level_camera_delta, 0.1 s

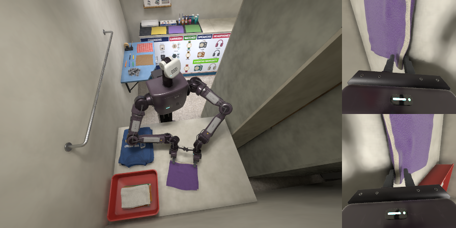R 6 1182 223, -5 76 -64, -12 -64 -76, 26. L 189 1182 192, -11 76 -64, 12 65 75, 26. Base. Camera 1212, -1 85 52, 100 2 0

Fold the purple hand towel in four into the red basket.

R501497511507497495500 L502497511509500498500 B500500500
